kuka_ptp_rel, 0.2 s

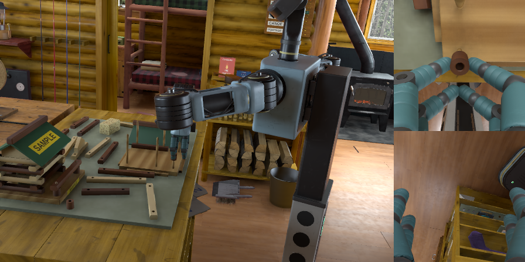R joints 92 118 -92 92 -91 90 29, 232 -648 134, 0 0 -100, -59 81 0, 112, tips 19 -66 131, 19 66 131, -19 66 131, -19 -66 131. L joints 80 60 -93 134 -101 85 4, 340 176 83, 0 0 -100, 33 -94 0, 15, tips 19 16 131, 19 -15 131, -19 -7 128, -19 5 127. Torso joints 775. Base. Camera -209 1324 629, 37 -87 -34, -91 -42 8

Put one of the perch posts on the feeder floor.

L: PTP_REL {A1 -1.78, A2 -0.47, A3 -1.29, A4 -0.95, A5 -2.54, A6 -1.55, A7 -0.06}
L: GRIP(0.3)
